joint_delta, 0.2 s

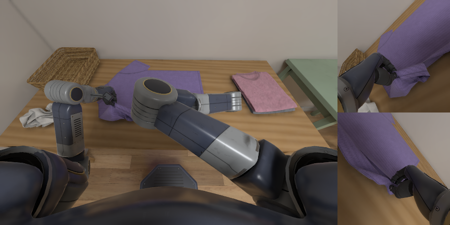R joints -51 92 116 116 -42 -67 -101, 447 -175 852, -2 -1 -100, 95 32 -3, 1, tips 17 43 122, 22 60 125, 4 58 125, -13 55 122, -28 57 109. L joints 62 34 -49 120 35 -100 4, 440 279 927, 1 0 -100, -99 11 0, 0, tips 13 -45 121, 17 -56 125, 4 -54 124, -12 -51 122, -28 -53 110. Torso joints 540. Base. Head 0 58. Camera 102 2 1386, 53 0 -85, 0 -100 0

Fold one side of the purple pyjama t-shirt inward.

R504512484478455516536499t502528485i498481492m501491496r500499499l500500500 L463544504449507526523500t507473485i502519492m501507497r500500500l500500500 B500500500
